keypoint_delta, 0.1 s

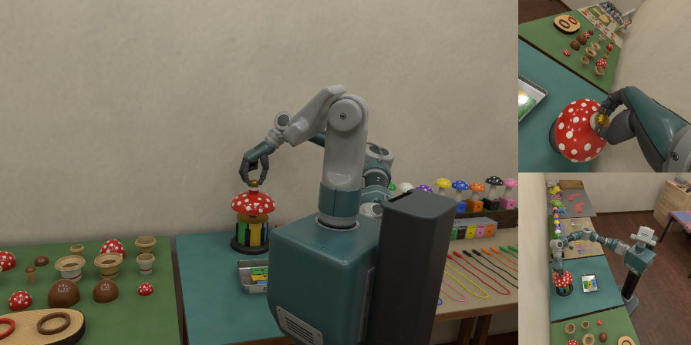R 4 413 1275, 1 100 0, -98 1 -18, 22, tips 16 28 124, 24 65 125, 6 66 126, -10 40 59, -21 40 53. Base. Camera 653, 1 29 96, 100 -5 0

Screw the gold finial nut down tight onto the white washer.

R502498501482501485514501516t501519494i498491497m499488495r500501498l500500499 B500500500
